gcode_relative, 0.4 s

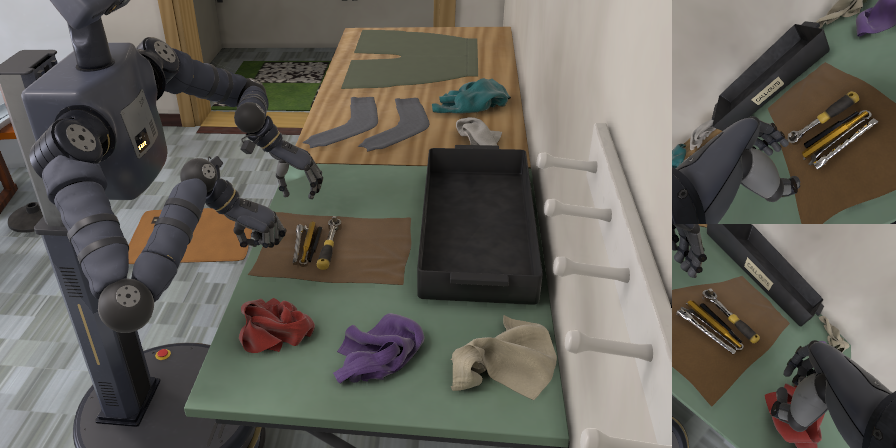R 396 -120 123, 0 0 -100, 98 18 0, 9, tips 17 30 106, 18 64 108, 7 44 74, -10 40 66, -21 39 60. L 422 146 102, 0 -1 -100, -100 0 0, 48, tips 15 -15 124, 21 -78 125, 4 -79 126, -13 -79 121, -28 -81 109. Base. Camera 801 -1345 1019, -16 82 -55, 99 15 -6

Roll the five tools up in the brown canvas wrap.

T1 G91 G1 X0.0 Y0.0 Z0.0 A0.0 B0.0 C0.0 S8.9
T2 G91 G1 X-20.8 Y19.9 Z0.4 A-0.1 B-0.1 C0.3 S49.3
